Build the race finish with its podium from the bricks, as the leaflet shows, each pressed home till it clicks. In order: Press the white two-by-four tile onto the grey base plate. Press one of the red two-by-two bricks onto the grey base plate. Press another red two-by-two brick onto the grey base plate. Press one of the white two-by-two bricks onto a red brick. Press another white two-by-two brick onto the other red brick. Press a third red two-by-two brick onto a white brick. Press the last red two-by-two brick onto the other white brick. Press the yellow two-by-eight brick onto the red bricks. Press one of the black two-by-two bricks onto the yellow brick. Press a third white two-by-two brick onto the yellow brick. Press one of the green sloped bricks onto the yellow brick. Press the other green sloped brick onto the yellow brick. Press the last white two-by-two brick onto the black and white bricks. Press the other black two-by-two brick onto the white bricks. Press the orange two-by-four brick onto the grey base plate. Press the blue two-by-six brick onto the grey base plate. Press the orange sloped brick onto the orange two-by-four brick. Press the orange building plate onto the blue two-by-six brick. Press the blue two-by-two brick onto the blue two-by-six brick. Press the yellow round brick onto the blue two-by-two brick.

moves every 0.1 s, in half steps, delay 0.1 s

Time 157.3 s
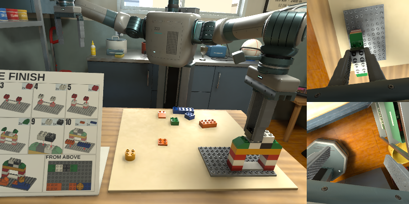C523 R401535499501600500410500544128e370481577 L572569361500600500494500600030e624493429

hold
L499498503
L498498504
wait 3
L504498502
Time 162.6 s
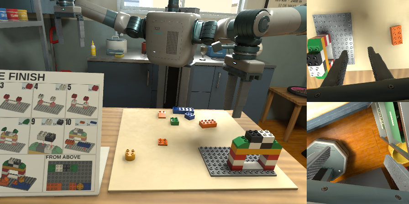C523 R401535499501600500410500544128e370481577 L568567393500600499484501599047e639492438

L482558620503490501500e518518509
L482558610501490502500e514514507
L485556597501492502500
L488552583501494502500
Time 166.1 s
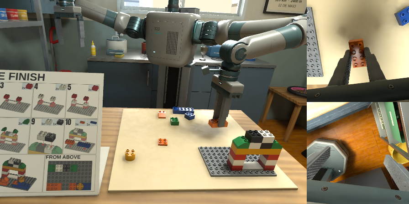C523 R401535499501600500410500544128e370481577 L569588410500600500481500598030e646500442

L556492400497514499500
L550500409497512499500
L543506421497510499500e485500488
L538512434499508498500
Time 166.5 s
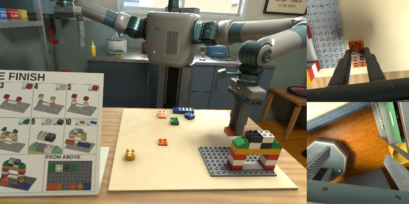C523 R401535498501600500410500544128e370481577 L579587394500600500488500599030e646501442

L530518448499508498500
L520520465
L511522481
L506516491
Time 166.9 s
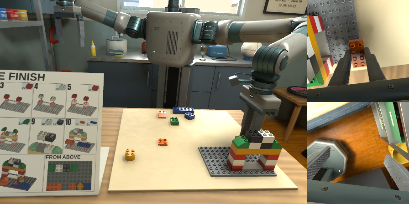C523 R401535498501600500410500544128e370481577 L584590384501600500493500600030e644502440

hold
hold
hold
hold
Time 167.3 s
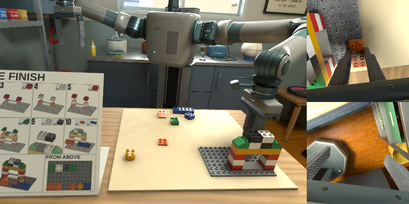C523 R401535499501600500410500544128e370481577 L585592383501600500493500600030e644502440

L498500501499500503500
L498502501
L499504503
L502506503
L503506501
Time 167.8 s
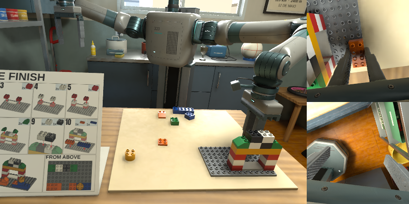C523 R401535499501600500410500544128e370481577 L584592383500600500493500600030e644503440

L503506501
L503510501
L501518502
L501528502
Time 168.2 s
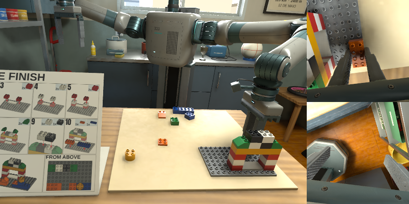C523 R401535499501600500410500544128e370481577 L585593383499600500493500600030e644503440

L501536502
L501536502
L501528502
L502512503
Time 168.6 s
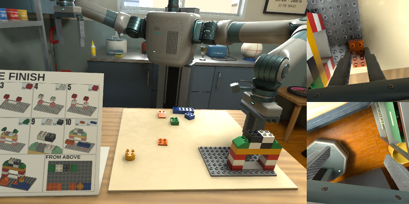C523 R401535499501600500410501544128e370481577 L584594383500600500493500600030e644503439

L502496503
L502492503
hold
hold
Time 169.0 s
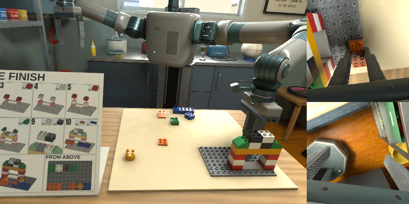C523 R401535498501600500410500544128e370481577 L584594383500600500493500600030e644504440

hold
hold
hold
hold
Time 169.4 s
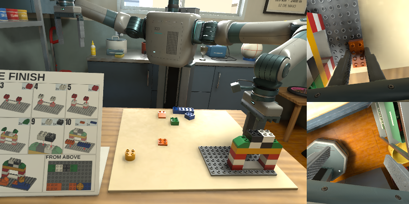C523 R401535499501600500410500544128e370481577 L585593383500600500493500600030e644503440

L500508500
L500514500
L501508502
L501498502500500500510
L501496502500500500509
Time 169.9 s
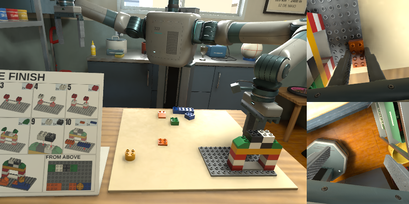C523 R401535499501600500410500544128e370481577 L585594383500600500493500600030e644504440

L501492502
L499476503e497486499
L497460507500500500504
L485450524
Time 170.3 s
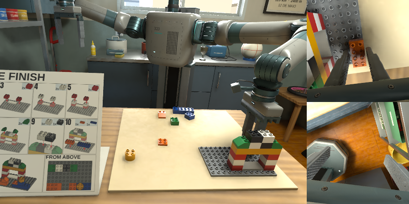C523 R401535498501600500410500544128e370481577 L585593383500600500493500600039e644503440

L468448550500502500500
L452458580500504500500
L436466603
L428476618500504500500e498484501
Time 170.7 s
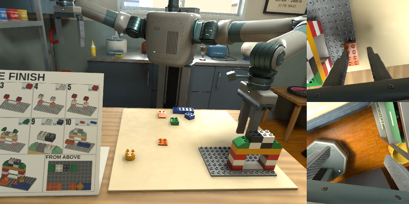C523 R401535498501600500410500544128e370481577 L580586389500600500494500600043e646500441

L422482624500504500500e488484493
L421488630500506500500e479484487
L419492631e469486480
L419496631503506501500e458482473
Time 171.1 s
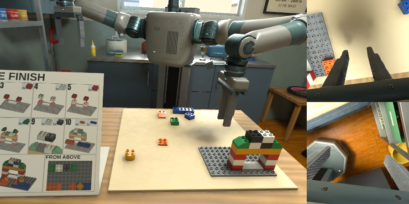C523 R401535499501600500410500544128e370481577 L568583408500600499496501600043e645498441

L421500630e446480466
L423504629503504501500e436480461
L426506624503504501500e426484458
L433510612501504502500e420486460
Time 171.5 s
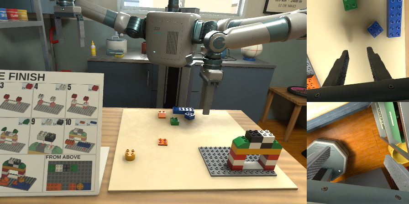C523 R401535499501600500410500544128e370481577 L555582428500600499499501600043e638495437

L440512601501504502500
L449516585
L457518569503504501500
L473522549
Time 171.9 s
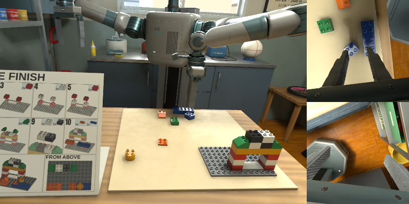C523 R401535499501600500410500544128e370481577 L545584445500600499501501600043e625493430

L482524531
L492520517
hold
hold
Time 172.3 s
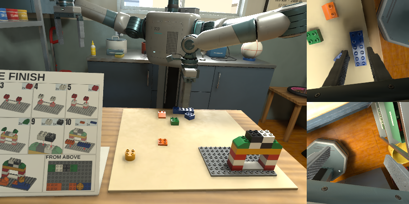C523 R401535499501600500410500544128e370481577 L541588451500600500502500600043e618494427

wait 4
L503500501
hold
hold
L503518501
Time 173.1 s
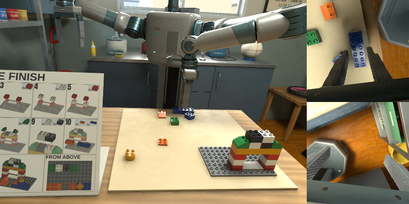C523 R401535499501600500410500544128e370481577 L541589451500600500502500600043e618495427

L503536501
L503542501
L501532502
L501518502
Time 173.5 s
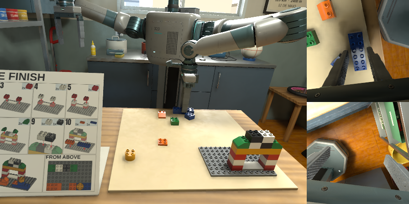C523 R401535499501600500410500544128e370481577 L541594451500600500502500600043e617498426

L501508502
hold
hold
hold
L501500502498500501475
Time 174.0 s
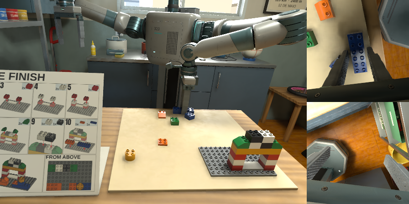C523 R401535499501600500410500544128e370481577 L541596451500600500502500600043e617500426

hold
hold
L501498502500500500500
L501494502
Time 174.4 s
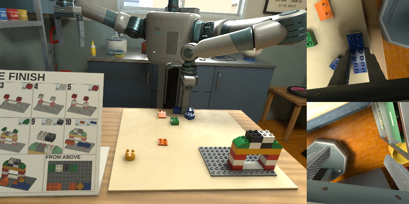C523 R401535499501600500410500544128e370481577 L541596451500600500502501600030e617500426

L501480502e501482502
L503464498e509472506
L507450481e518466512
L512446456500498500500e534468518
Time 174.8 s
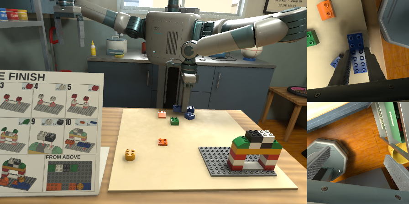C523 R401535499501600500410500544128e370481577 L541593451500600500502500600030e617498426

L518452423e542476523
L524464395500496500500
L527474376500496500500
L531484366500494500500
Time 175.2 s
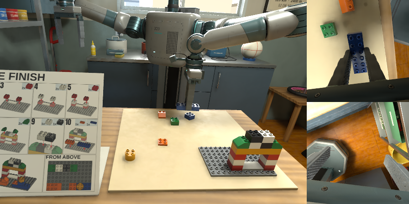C523 R401535499501600500410501544128e370481577 L544585438500600500501500600030e624494430

L533490362
L535496361497494499500e513506506
L534502360497494499500e506506501
L533506362497494499500e491510494
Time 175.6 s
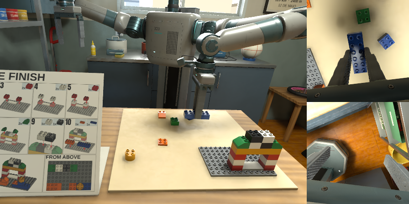C523 R401535499501600500410500544128e370481577 L549584416500600501498499600030e630495432

L530510369e483512489
L528512380497496499500e479514487
L525516394497496499500e477512487
L523518408
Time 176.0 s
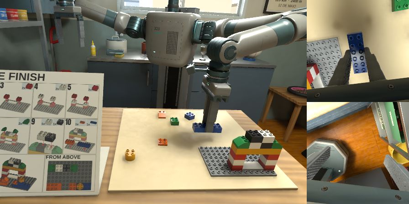C523 R401535498501600500410500544128e370481577 L554586395500600501495499600030e628497431

L518522426
L514524442497498499500
L509524463
L506522479
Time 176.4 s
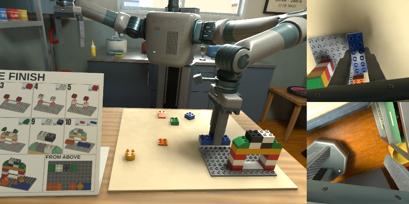C523 R401535498501600500410500544128e370481577 L557590383500600501494499600030e625499429

L502514492
hold
hold
hold
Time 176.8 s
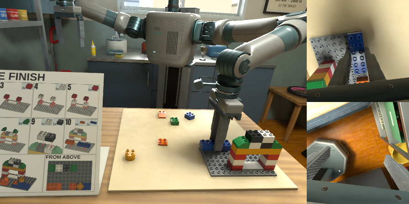C523 R401535499501600500410500544128e370481577 L557592381500600500494500600030e624500428

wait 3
L499498503
hold
hold
L499500503
hold
L499504503
L502506503
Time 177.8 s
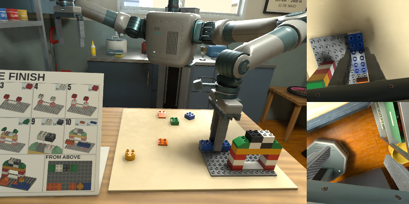C523 R401535499501600500410500544128e370481577 L557592381500600500494500600030e624501428

L503506501
L503504501
L503506501
hold
L501506502
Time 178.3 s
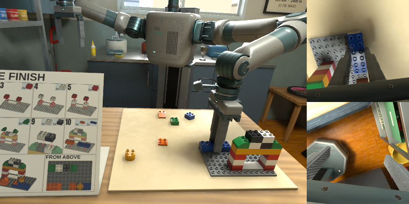C523 R401535499501600500410500544128e370481577 L557593381500600500494500600030e624501428

hold
hold
L501506502500500500510
L501506502500500500507
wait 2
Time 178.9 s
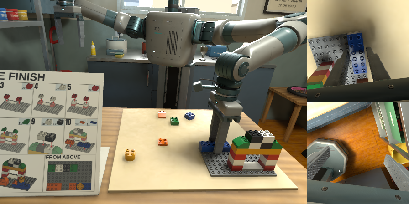C523 R401535499501600500410500544128e370481577 L557594381500600500494500600037e623502428

L501488504
L501474504
L501464502
L501460502
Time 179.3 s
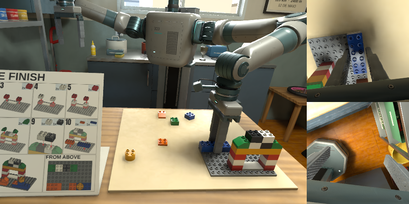C523 R401535499501600500410500544128e370481577 L557593381500600500494500600037e624501428

L501468502
hold
hold
hold
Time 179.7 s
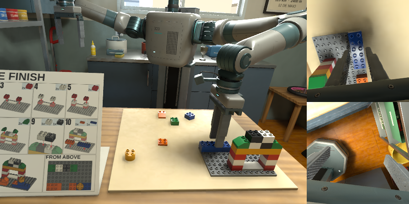C523 R401535499501600500410500544128e370481577 L557588381500600500494500600037e625499429

L500496500500500500472
hold
hold
hold
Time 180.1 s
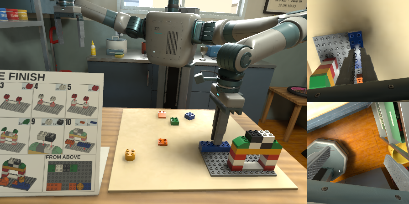C523 R401535499501600500410500544128e370481577 L557588381500600500494500600009e624499429

L501500502
L501506502
L501514502
L501524502
L501534502
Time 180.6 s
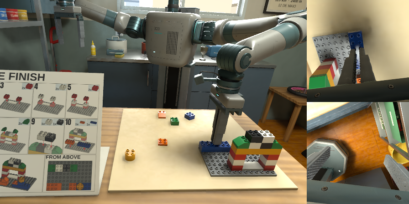C523 R401535499501600500410500544128e370481577 L557589381500600500494500600009e624499429

L501544502e488514493
L501554502
L501556502
L502546503
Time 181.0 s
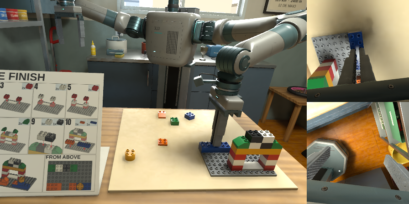C523 R401535499501600500410501544128e370481577 L557590381500600499494501600009e623500428

L502526503
L502506503
L502500503
hold
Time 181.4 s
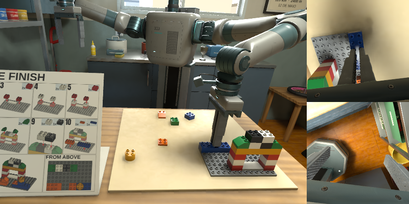C523 R401536499501600500410501544128e370481576 L557590381500600500494500600009e623500428

hold
hold
hold
hold
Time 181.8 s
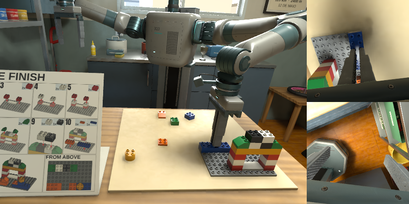C523 R401535499501600500410500544128e370481577 L557590381500600500494500600009e624500428

L499498503
L499492503501498502538
L495482511500494500500
L489470519500486500500
L476466540500470500500
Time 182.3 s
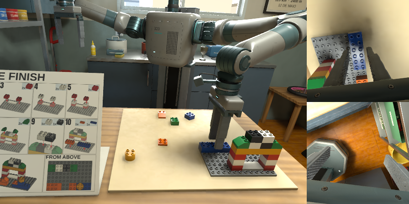C523 R401535498501600500410500544128e370481577 L556589381500600500493500600046e624499429

L461468560500454500500
L443474584500436500500e481474496
L430478600500424500500e471470493
L421484613500414500500e462470490
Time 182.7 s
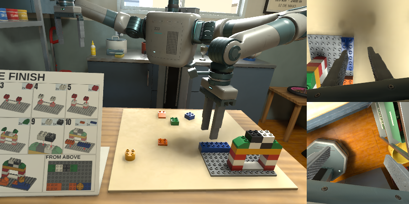C523 R401535499501600500410500544128e370481577 L549584391500600500466500594046e623495429

L417486621501406502500e453470488
L416492626501402502500
L416496626501402502500
L418502622501404502500
